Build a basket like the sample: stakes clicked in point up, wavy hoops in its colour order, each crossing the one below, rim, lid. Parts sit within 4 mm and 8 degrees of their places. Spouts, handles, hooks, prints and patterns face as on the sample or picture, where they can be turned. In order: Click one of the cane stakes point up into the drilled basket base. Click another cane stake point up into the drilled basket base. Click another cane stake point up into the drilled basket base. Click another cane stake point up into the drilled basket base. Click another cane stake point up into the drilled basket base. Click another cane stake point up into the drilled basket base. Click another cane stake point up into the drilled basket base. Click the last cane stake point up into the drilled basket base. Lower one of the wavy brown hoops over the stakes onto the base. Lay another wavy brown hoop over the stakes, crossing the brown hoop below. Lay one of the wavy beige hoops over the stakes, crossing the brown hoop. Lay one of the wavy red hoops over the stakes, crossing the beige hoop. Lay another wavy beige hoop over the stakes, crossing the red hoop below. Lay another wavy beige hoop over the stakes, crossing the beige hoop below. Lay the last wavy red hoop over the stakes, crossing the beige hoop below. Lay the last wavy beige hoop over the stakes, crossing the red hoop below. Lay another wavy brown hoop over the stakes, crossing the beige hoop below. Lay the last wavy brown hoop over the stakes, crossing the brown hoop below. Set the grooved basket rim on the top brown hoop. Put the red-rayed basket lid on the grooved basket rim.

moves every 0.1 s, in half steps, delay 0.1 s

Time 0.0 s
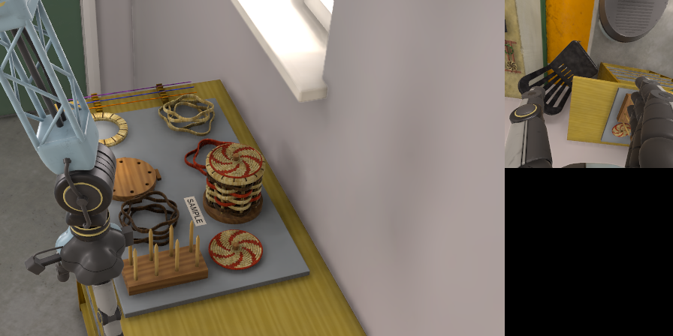C541 R451766463501600500455500589152t500408676i530590678m500590678r470590678e408589466

hold
B505500500
B518500500
B533500500
B545500500
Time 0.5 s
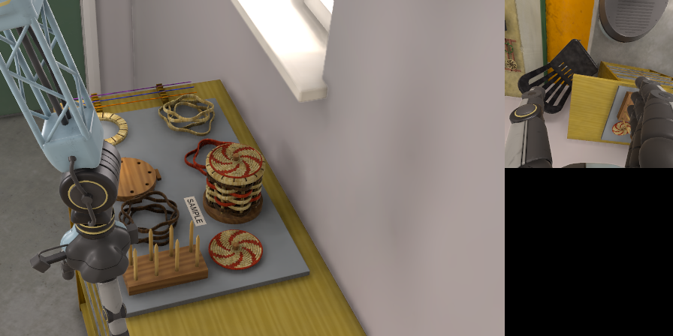C541 R457765466501600500455501589152t500408676i530590678m500590678r470590678e414589469

B551500500
B549500500
B540500500
B526500500
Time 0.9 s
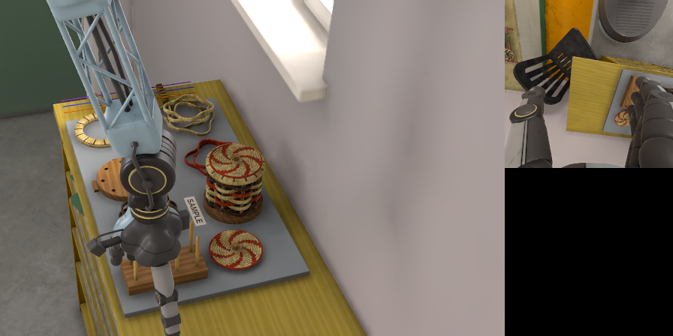C541 R475766475500600500455500589152t500408676i530590678m500590678r470590678e433589478

hold
hold
hold
hold
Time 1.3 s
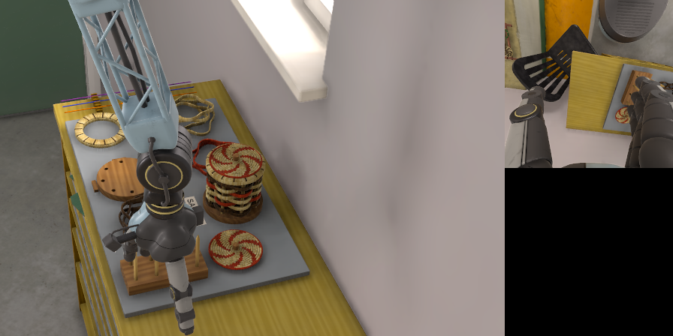C541 R477765476501600500455501590152t500408676i530590678m500590678r470590678e435589479

hold
hold
hold
Ri500501500r500501500
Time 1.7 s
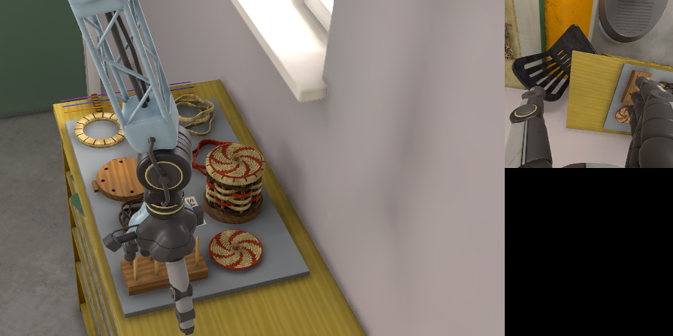C541 R477765476501600500455500589152t500408676i530590678m500590678r470590678e435589479

Ri500508497r500508497
Ri500517491r500517491
Ri500528483r500528483
Ri500523485r500523485
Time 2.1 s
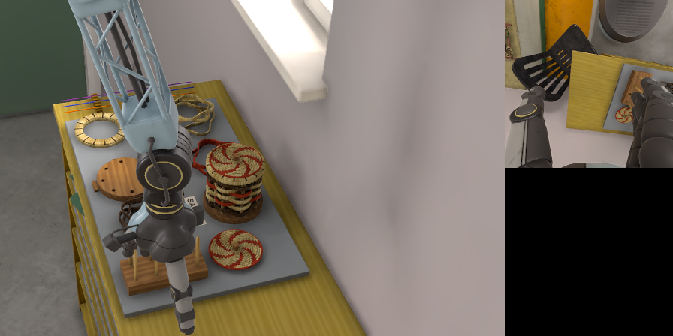C541 R477766476501600500455500589152t500408676i530607670m500590678r470607670e435589479

Ri500517488r500517488
Ri500508493r500508493
hold
hold
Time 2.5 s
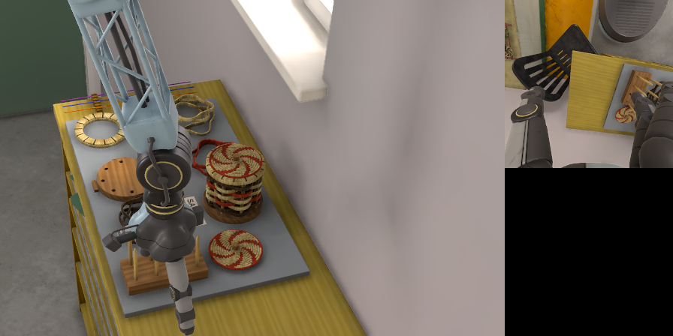C541 R477766476501600500455500589152t500407676i530624658m500590678r470624658e435589479

R499500507500498500500t500503500m500498500
R497502515500496500500t500506500m500494500
R495504525501494502500t500509500m500491500
R493504531503492501500t500510500m500490500
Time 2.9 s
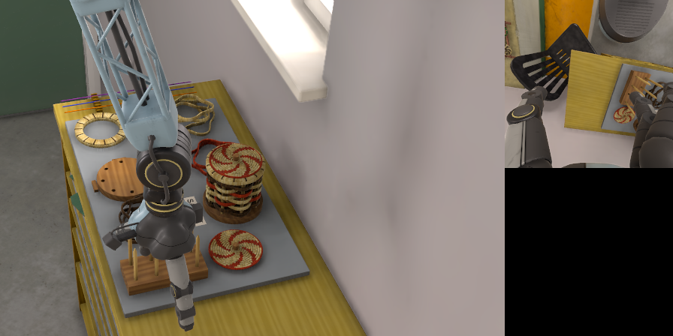C541 R477766479500600500453500588147t500414676i530624657m500584679r470624657e435589480

R493506538503488501500t500510499m500490499
R491506543503486501500t500508499m500490499
R490506550501486502500t500507500m500490500
R491508552501486502500t500506500m500490500
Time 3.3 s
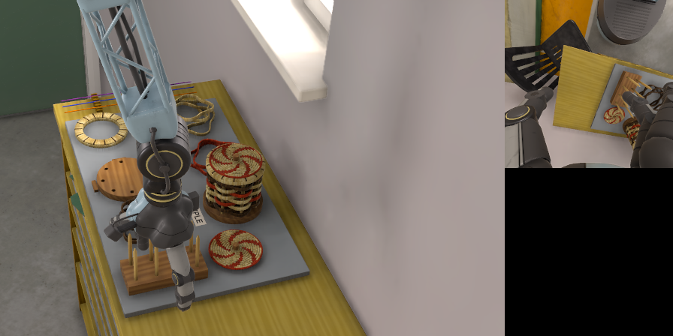C541 R475767488499600502445498583123t500424676i530624657m500570678r470624657e437589484

R489508553503486501500t500507500m500490500
R488508551504486503500t500507500m500489500
R490510550504486503500t500508500m500489500
R491510552503486501500t500508500m500489500
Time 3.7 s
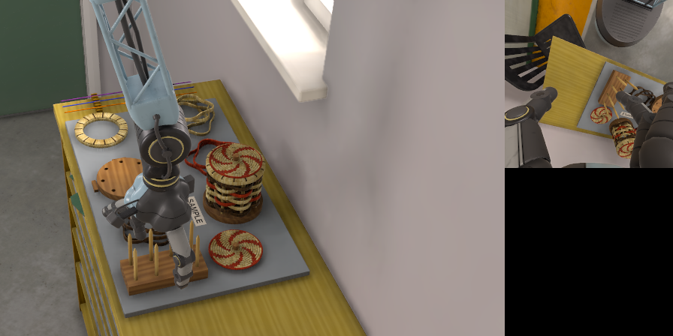C541 R473769500498600503436496577102t500432676i530624657m500557678r470624657e440590489

R491510552503486501500t500509500m500489500
R488510551502486504500t500509499m500489500
R488512549502486504500t500509499m500488500
R490514550502486504500t500509500m500488500
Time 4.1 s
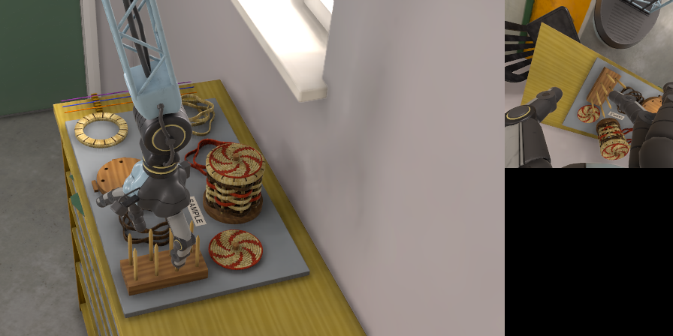C541 R471772511496600504429494570079t500442676i530624657m500544678r470624657e443592495

R491514552504486503500t500509500m500488500
R490514550503486501500t500510500m500488500
R490516546501486502500t500511500m500488500
R491518543501486502500t500511500m500489500
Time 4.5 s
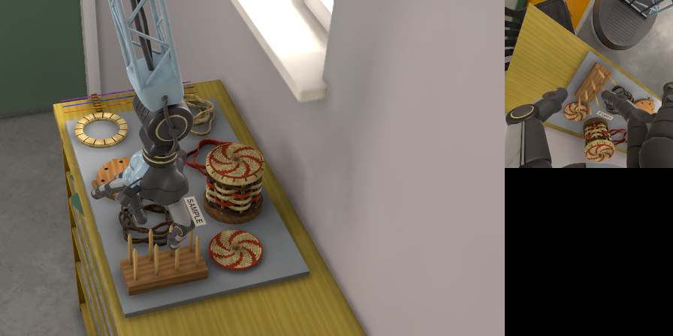C541 R469775521494600505422492562053t500452676i530624657m500529678r470624657e446595502

R494518535501488502500t500512500m500495500
R495516525503492501500t500512500m500495500
R498514517503494501500t500512500m500496500
R498514510501496502500t500512500
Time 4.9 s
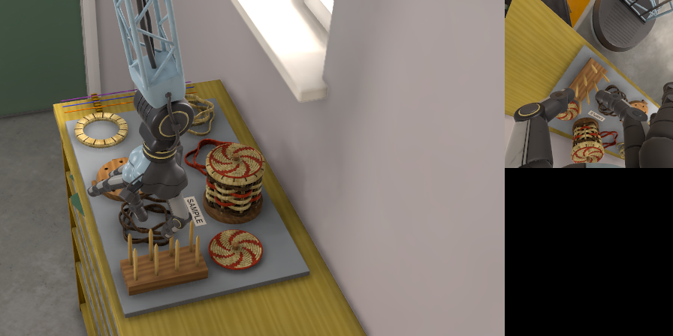C541 R468779528492600506418490556033t500466676i530624657m500522678r470624657e449599505

Rt500512500
Rt500504499i500499501m500492498r500499501
Rt500501500i500501500m500499500r500501500
Rt500502500m500501500
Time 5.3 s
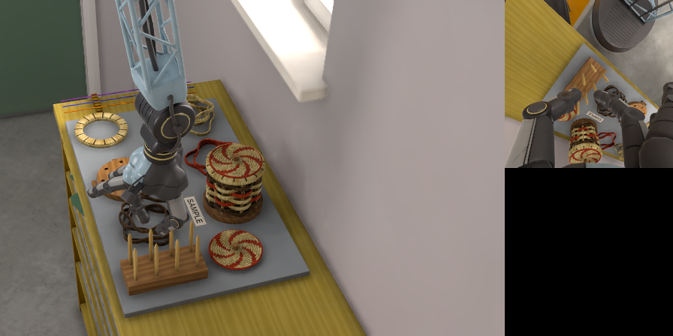C541 R467780528491599506417490555019t500474676i530625657m500517677r470625657e449600505

Rt500503499i500499501m500498499r500499501
Rt500509498i500495504m500489496r500495504
Rt500502500i500501499m500502500r500501499
Ri500504496m500506502r500504496
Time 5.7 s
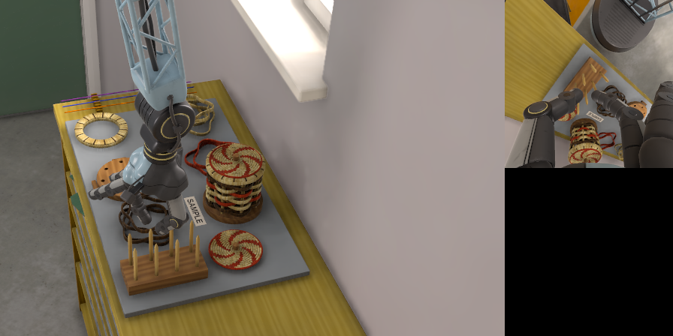C541 R467780528491599506417490555010t500479675i530619662m500512675r470619662e449600505

R497502499i500505496r500505496
R487506498t500499501i500505496m500503501r500505496
R475514495
R465528494i500501499r500501499
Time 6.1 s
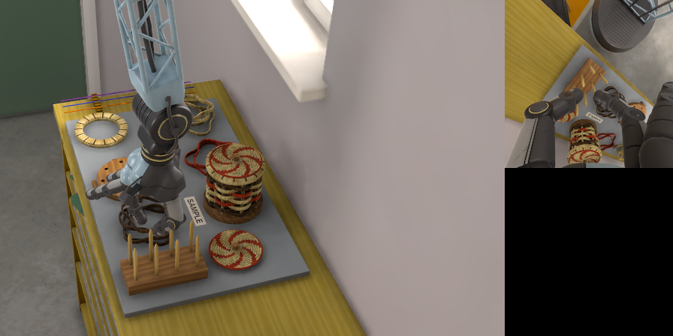C541 R465781528492599506417490555019t500478676i530624658m500520678r470624658e450600506

R461540494i500501499r500501499
R473540496i500502498r500502498
R487530498
R495518498
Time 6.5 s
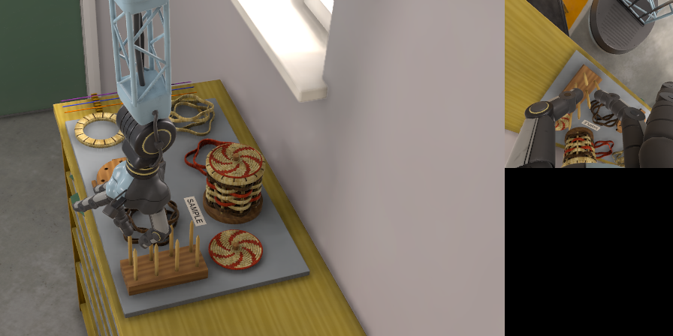C541 R459789527491599506417490555019t500478676i530623659m500520678r470623659e454606510

hold
hold
hold
hold
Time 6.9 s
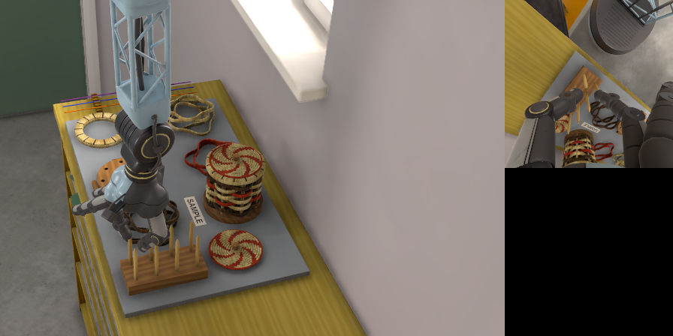C541 R459790527491599506417490555019t500478676i530623659m500520678r470623659e454607510

R501518497499500498500
R502538495
R502548495
R503542496
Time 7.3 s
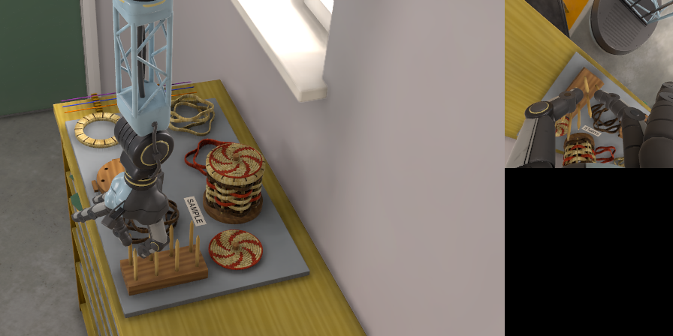C541 R459797526492600505417490555019t500478676i530623659m500520678r470623659e457613512

R499532498
R498520501
R500510500
hold
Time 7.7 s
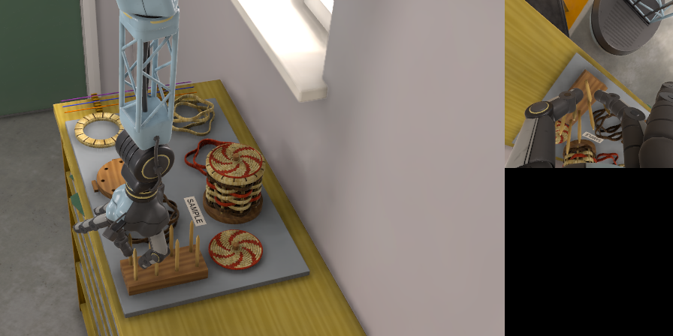C541 R459802526492600505417491555019t500478676i530623659m500520678r470623659e460618514

hold
hold
Rt500502500i500502498m500499500r500502498
R500502500t500505500m500495500
Rt500505500
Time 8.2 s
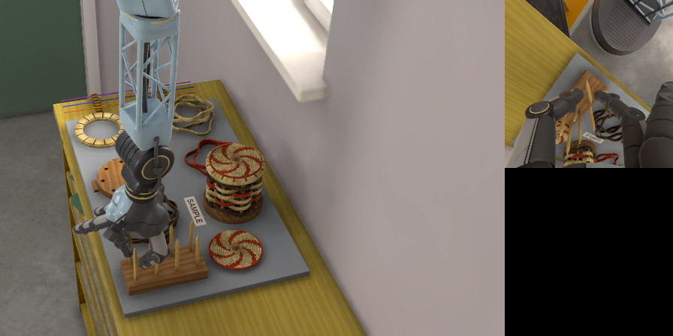C541 R459802526492600505417491555016t500479676i530622659m500518678r470622659e460618514

Rt500505500m500495500
Rt500505500m500495500
Rt500505500m500495500
Rt500505500m500495500
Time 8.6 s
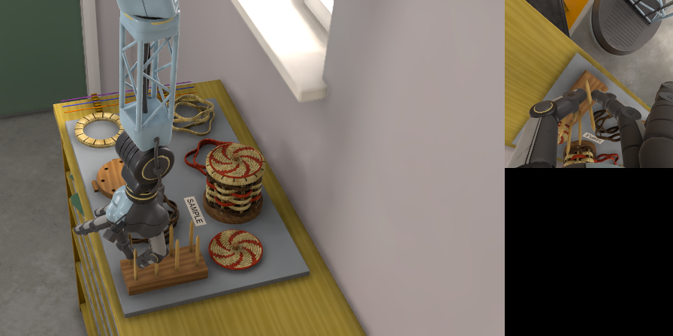C541 R459802526492600505417491555005t500485676i530622659m500513679r470622659e460618514

Rt500504498i500502498m500494497r500502498
Rt500511495i500499501m500481491r500499501
Rt500518490i500495504m500471483r500495504
R500496500t500520490i500492506m500469483r500492506
R498478501t500520490i500491507m500469483r500491507
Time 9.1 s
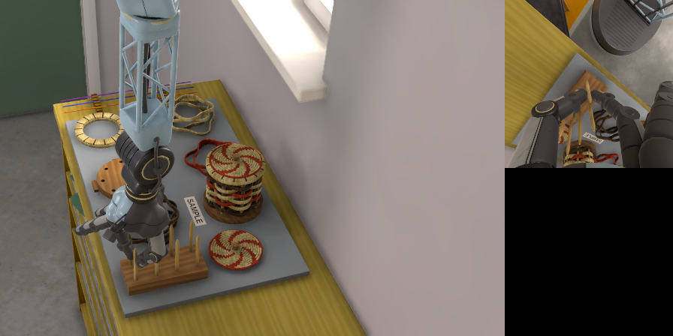C541 R459802526492600505417491555001t500487675i530618663m500511677r470618663e460618514

R498452501i500492506r500492506
R500422500i500492505r500492505
R498402501i500496503r500496503
R498398513i500496502r500496502e444408480
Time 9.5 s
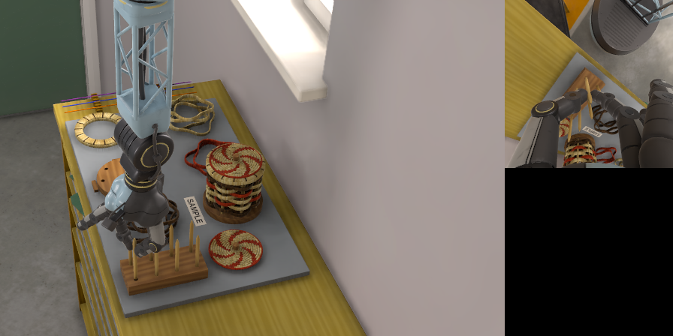C541 R459789526493600505417491555001t500487675i530608670m500511677r470608670e452603510

R492404527i500496502r500496502e444416496
R482424552i500498501r500498501e452432521
R474444575i500496502r500496502e463452546
R467468592i500495502r500495502e478472570
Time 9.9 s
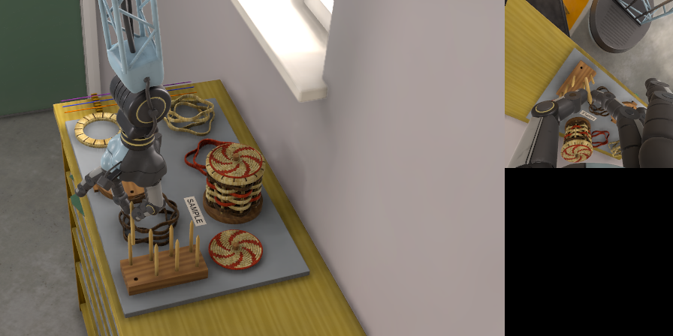C541 R456771534493600505417491555001t500487675i530605672m500511677r470605672e442588515

R465486602e486486586
R464502607i500496502r500496502e491502595
R464512607i500495502r500495502e492510597
R464520604e495518598
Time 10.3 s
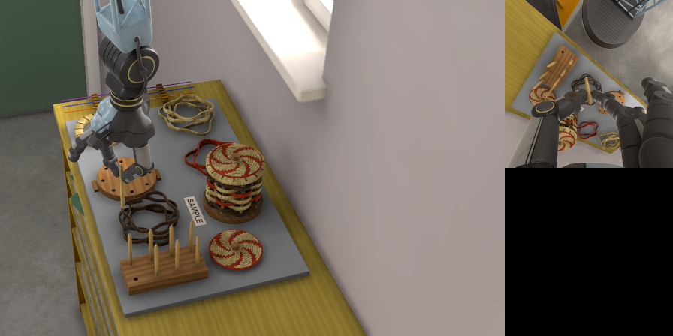C541 R449769556492600505417491555001t500487675i530599675m500511677r470599675e439587535

R465526602e494524600
R464532600
R464534600
R464536600
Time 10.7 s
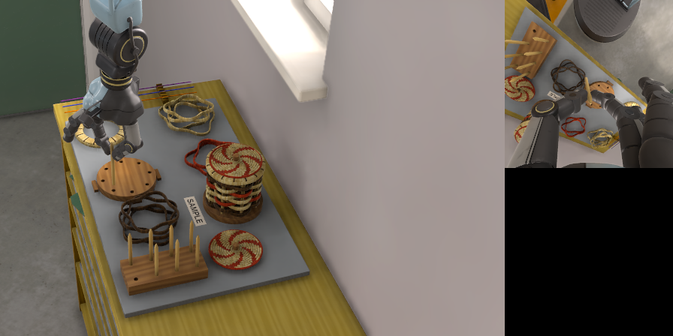C541 R441775578492600505417491555001t500487675i530595676m500511677r470595676e437593557

R466540599
R467544596
R468548594
R469550591
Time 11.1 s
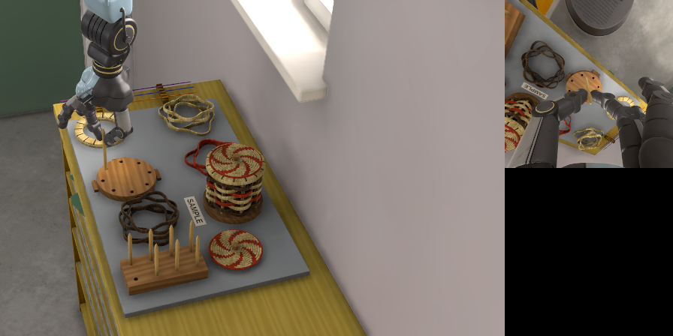C541 R434784599492600505417491555001t500487675i530595676m500511677r470595676e433603577

R471552583
R477546564
R485536540
R493518517
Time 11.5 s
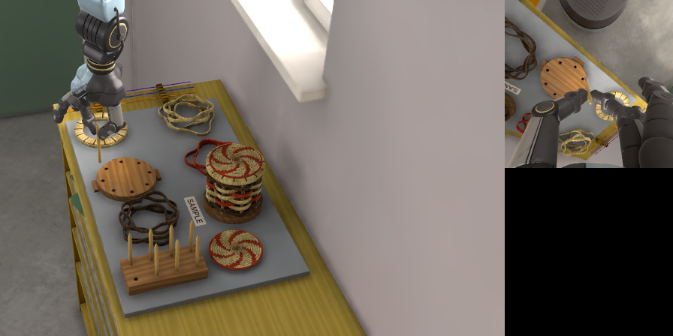C541 R429794615492600505417491555001t500487675i530595676m500511677r470595676e430613591

R499506503
hold
hold
hold
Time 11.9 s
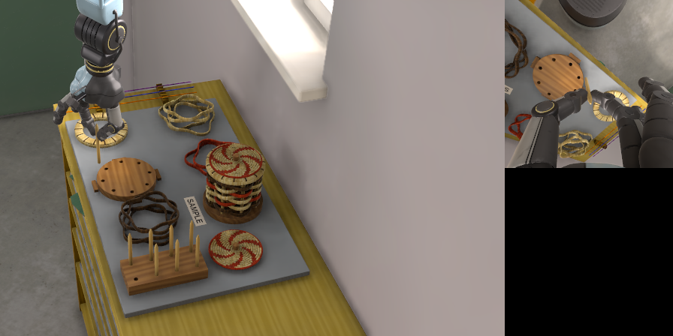C541 R428796617492600505417490555001t500487675i530595676m500511677r470595676e430614591

R508498494
R517498489501500497500
R520498487
R517498489
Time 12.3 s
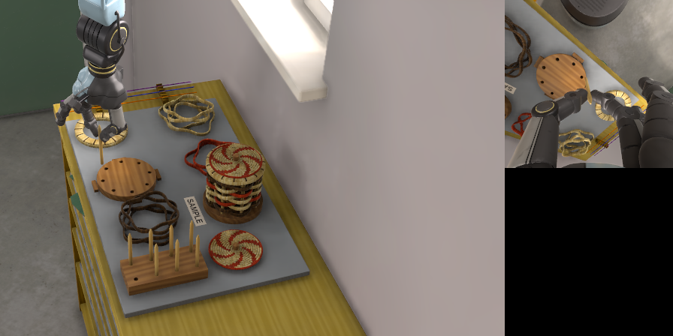C541 R431796615493600506417491555001t500487675i530595676m500511677r470595676e431613590

R510498493
hold
R500500500
hold
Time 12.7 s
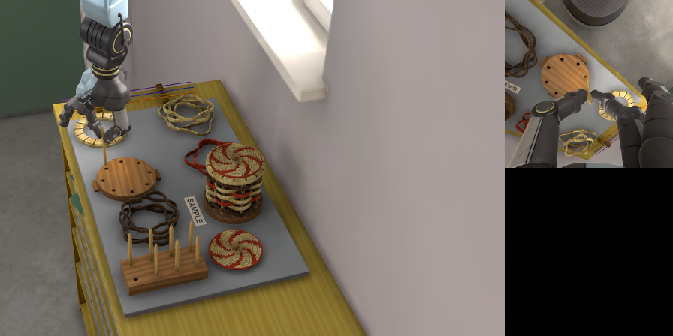C541 R432795614493600506417491555001t500487675i530595676m500511677r470595676e432613589

hold
hold
R500504500
R500508500
R500510500
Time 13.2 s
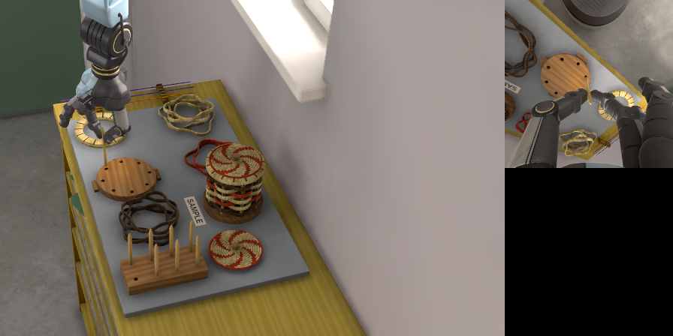C541 R432796614493600506417491555001t500487675i530595676m500511677r470595676e432614589

R500510500
R500512500
R500512500
R500510500502500499500
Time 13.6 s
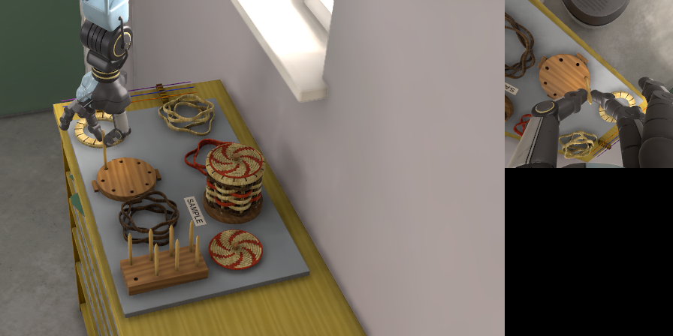C541 R432799614493600506417491555001t500487675i530595676m500511677r470595676e432616590

R500508500
R499510498
R499510498
R499510498
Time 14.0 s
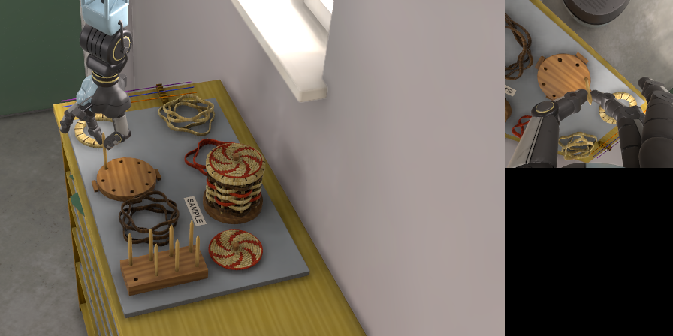C541 R432801614494600506417491555001t500487675i530595676m500511677r470595676e433618591

R500510500
R499514498
R500500500
hold
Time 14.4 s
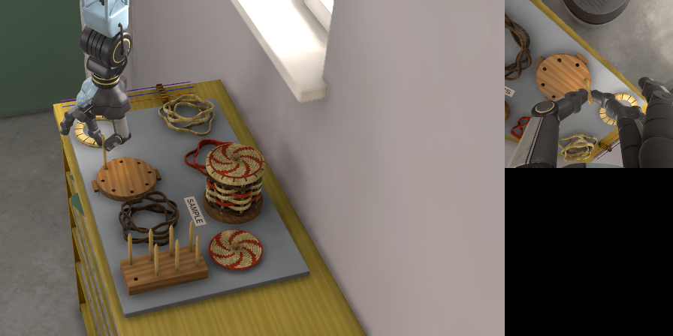C541 R432801614494600507417491555000t500488675i530595676m500511677r470595676e433618591

hold
hold
R499500498
hold
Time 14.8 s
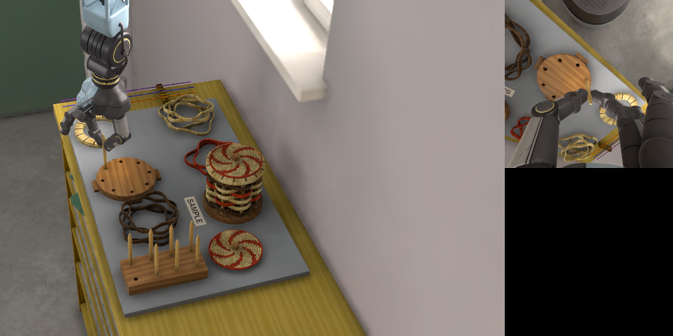C541 R432801614494600507417491555001t500487675i530595676m500511677r470595676e433618591

Rt500514494m500477489
R499498498t500504498m500493497
Rt500499500m500500501
R502498499m500501500
hold
Rt500500499m500500499
R500494500t500497500m500502499
R500476500t500493500i500511494m500506499r500511494
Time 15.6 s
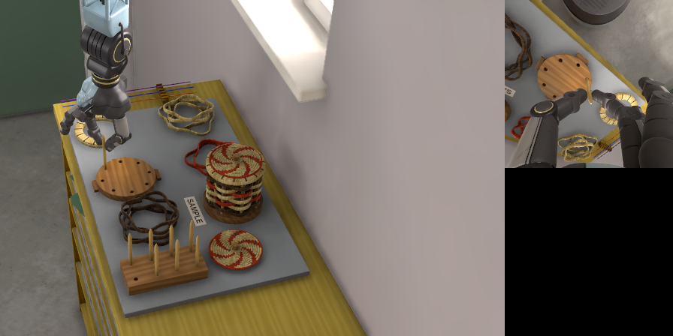C541 R432801614494600506417491555006t500485675i530595676m500514678r470595676e433618590

R501454497t500493501i500517491m500507500r500517491
R507438492500498500500i500517490m500504501r500517490
R516432478i500515490r500515490
R536440456500496500500i500513491r500513491
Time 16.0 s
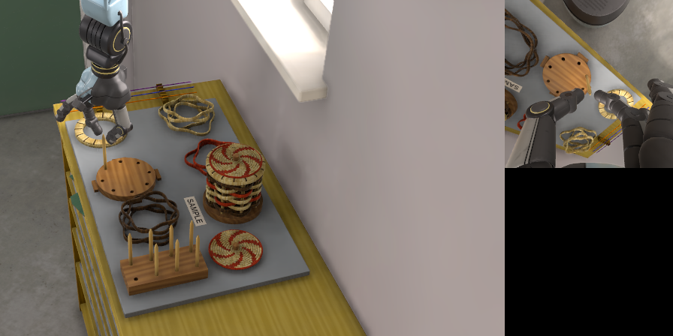C541 R433790613494600507417491554018t500479676i530611667m500520678r470611667e431607584

R551452437i500510493r500510493
R564468424499496503500i500506495r500506495
R568478419
R569490416498498501500
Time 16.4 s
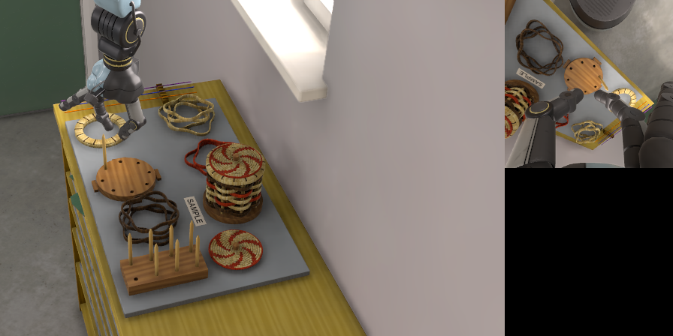C541 R445781599493600506415491552018t500478676i530623658m500520678r470623658e439600565

R571496415500496500500
R569502416
R571506415500498500500e536512418
R568510415498496501500e533516422
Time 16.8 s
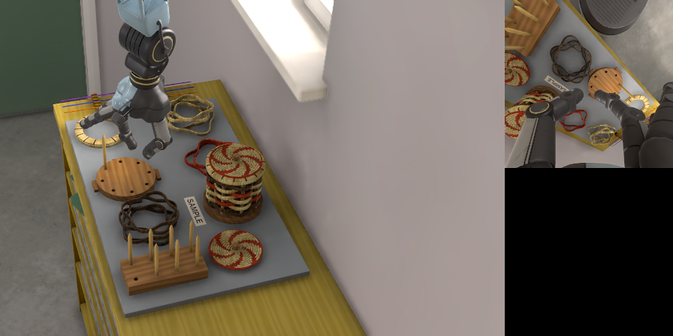C541 R462781578493600506414491550018t500478676i530624657m500520678r470624657e447602546

R567514417e532522420
R567518417500496500500e530526419
R569520416500496500500e527530423
R566524420
